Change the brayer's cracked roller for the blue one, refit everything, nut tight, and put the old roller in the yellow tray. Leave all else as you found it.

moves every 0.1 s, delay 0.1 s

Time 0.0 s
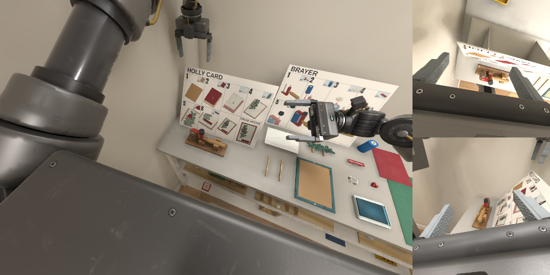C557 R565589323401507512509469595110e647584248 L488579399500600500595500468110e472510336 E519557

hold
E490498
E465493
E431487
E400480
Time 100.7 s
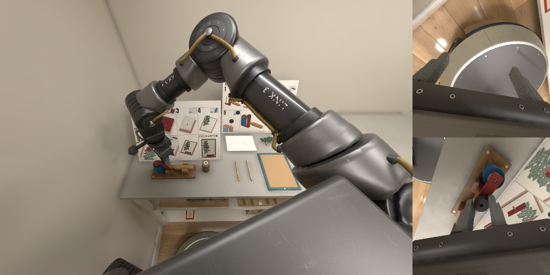C549 R455635330500600500435500576026e507530334 L437773222517597519569474567110e439647235 E478549

R500500500500558500492
R500500500500560500500
R500500500500560500500
R500500500500560501500
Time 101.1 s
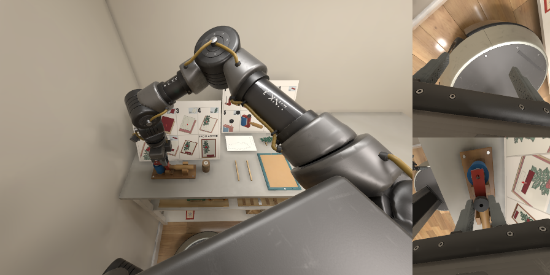C549 R455635330501600500511500599026e509536338 L437773222517597519569474567110e439647235 E478549

R500500500500559501500
R500500500500559500500
R500500500500560500500e503512504
R500500500500561500500e501503501
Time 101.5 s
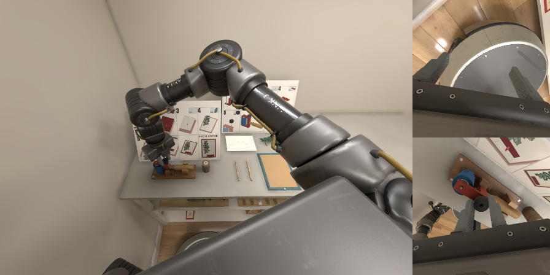C549 R455635330500600500581500559026e511542340 L437773222517597519569474567110e438647235 E478549

R500500500500560500500
R500500500500560501500e499498499
R500500500500560501500
R500500500500559501500e499497499
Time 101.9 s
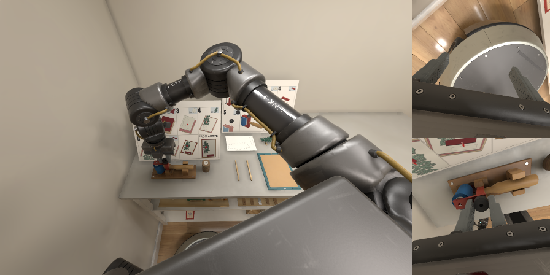C549 R455635330500600500598500479026e511542340 L437773222517597519569474567110e439647235 E478549

R500500500500560500500
R500500500500559500500e499498499
R500500500500560500500e500501500
R500500500500560501500e499498499
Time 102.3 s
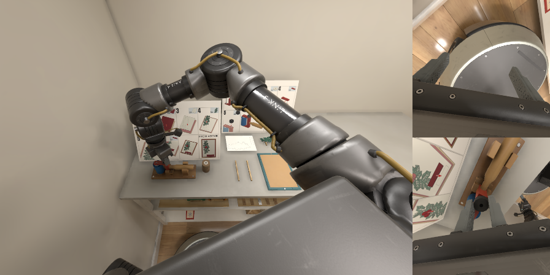C549 R455635330501600500550499413026e511542340 L437773222517597519569474567110e439647235 E478549

R500500500501560501500e501502501
R500500500500560500500e499498499
R500500501500560500500
R500500501500556500510e502505502
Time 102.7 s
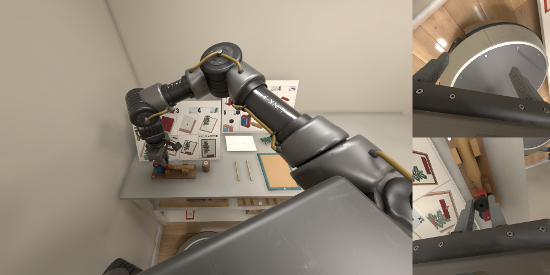C549 R455635330500600500469500405026e511542340 L437773222517597519569474567110e439647236 E478549

R500500501500537500508
hold
R500500500501503500500
hold
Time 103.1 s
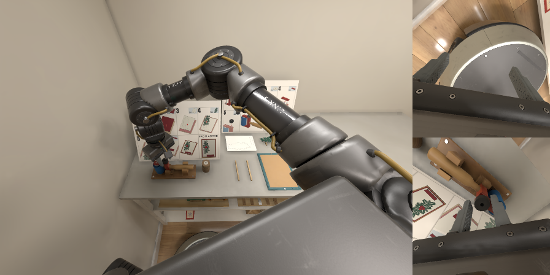C549 R455635330500600500440500420034e511544340 L437773222517597519569474567110e439647235 E478549

hold
hold
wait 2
R500500499500477500500
R500500499500453500500
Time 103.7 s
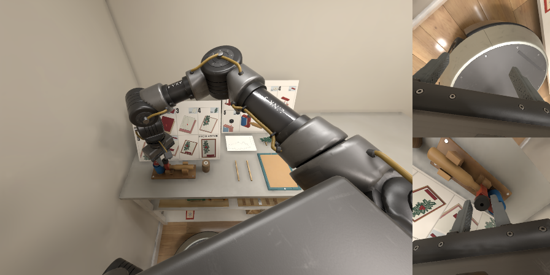C549 R455635330500600500441500419034e511543340 L437773222517597519569474567110e439647235 E478549

R500500500500440500500
R500499500500441500500e496486495
R500499500500440500500
R500500500500441500500e496484494
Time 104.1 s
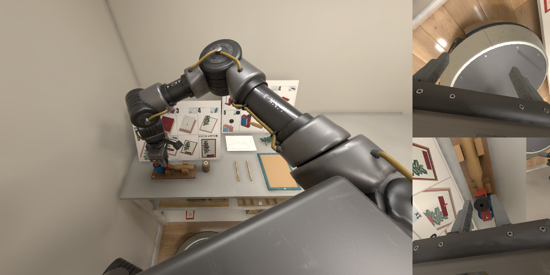C549 R455635330500600500518500402034e510538339 L437773222517597519569474567110e438647235 E478549

R500500500500440500500
R500500500500440500500
R500500500500440500500e495485492
R500500500500441500500
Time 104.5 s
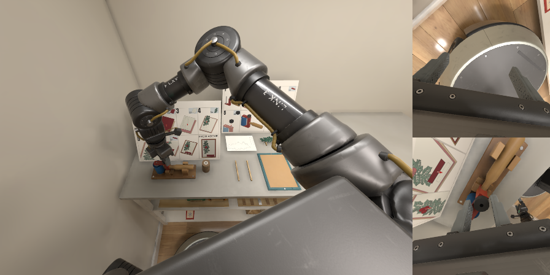C549 R455635330500600500585500448034e508532336 L437773222517597519569474567110e438647235 E478549

R500499500500441500500e496490494
R500499500500441500500
R501500500500441500500e500499500
R501500500500440500500e501501501
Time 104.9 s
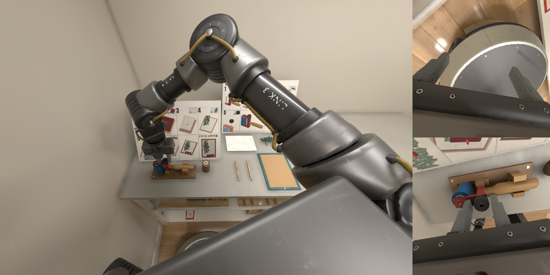C549 R455635330500600500596500527034e507529334 L437773222517597519569474567110e439647235 E478549

R500500500500440500500e502502502
R500500501500440500500e500500500
R500500500500440500500e500499500
R500500500500440500500e501501501
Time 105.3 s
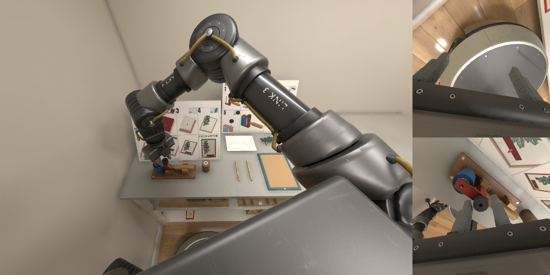C549 R455635330500600500544500590034e507529334 L437773222517597519569474567110e438647235 E478549

R500499500500440500500e500500500
R500500500500441500500e500500500
R500500500500440500500e500500500
R500500499500444500486e500500500
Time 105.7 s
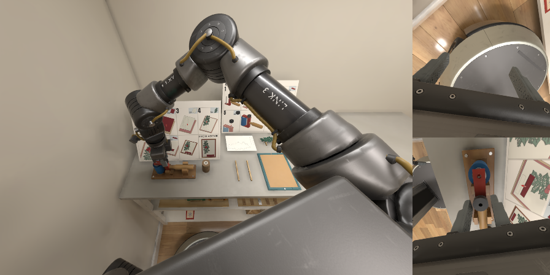C549 R455635330500600500463500593034e507530334 L437773222517597520569474567110e438647235 E478549

R500500500500463500500
R500500500500489500500
R500500500500520500500
R500500500500545500500
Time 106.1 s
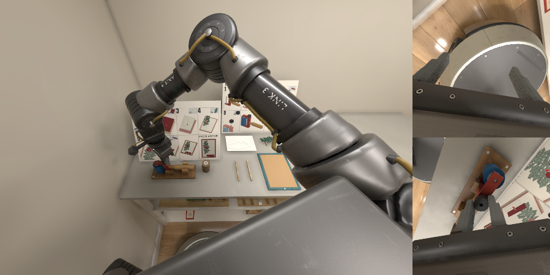C549 R455635330500600500430500571026e507530334 L437773222517597520569474567110e438647235 E478549

R500500500500558500493
R500500501500560501500
R500500500500559500504
R500500500500560500500
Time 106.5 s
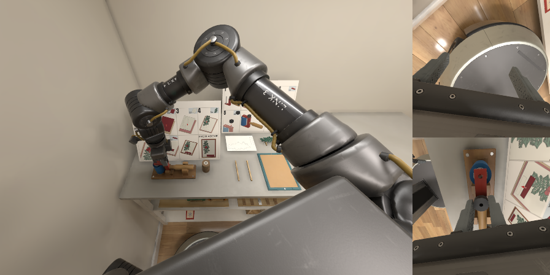C549 R455635330500600500501500600025e509536338 L437773222517597519569474567110e438647235 E478549

R500500500500560500500
R500500500500560500500e503511504
R500500500501560500500
R500500500501559500500e501503501
